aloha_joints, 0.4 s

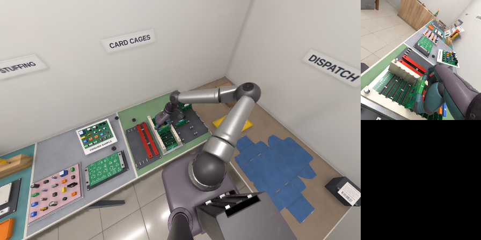R joints 53 76 73 110 -45 49 -65, 423 94 120, -4 -1 -100, -15 99 -1, 22, tips 17 21 107, 17 72 107, 6 45 63, -10 43 56, -22 42 50. Torso joints 807. Base. Camera 9 128 824, 52 -19 -84, -34 -94 0
[0.932, 1.321, 1.266, 1.915, -0.791, 0.860, -1.131, 0.23, 0.017, 0.021, 0.107, 0.017, 0.072, 0.107, 0.006, 0.045, 0.063, -0.010, 0.043, 0.056, -0.022, 0.042, 0.050, 0.807, 0.000, 0.000, 0.000]

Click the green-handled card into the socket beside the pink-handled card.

[0.911, 1.370, 1.197, 1.900, -0.834, 0.810, -1.154, 0.07, 0.017, 0.028, 0.105, 0.018, 0.065, 0.105, 0.006, 0.045, 0.062, -0.010, 0.044, 0.055, -0.021, 0.042, 0.050, 0.807, 0.000, 0.000, 0.000]
